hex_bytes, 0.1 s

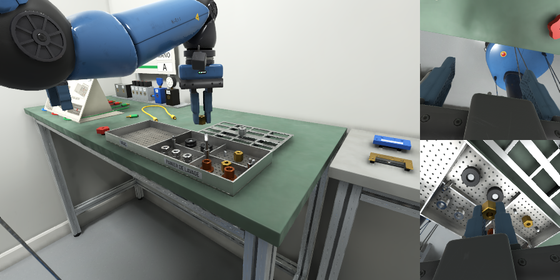R -23 134 498, 0 100 1, 98 0 21, 18. L -478 125 667, 0 100 0, 77 0 -63, 94. Base. Camera 224, -1 36 93, 100 2 0

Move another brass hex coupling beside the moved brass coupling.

73088C8517F980077AFFF800800800800800800000800800800
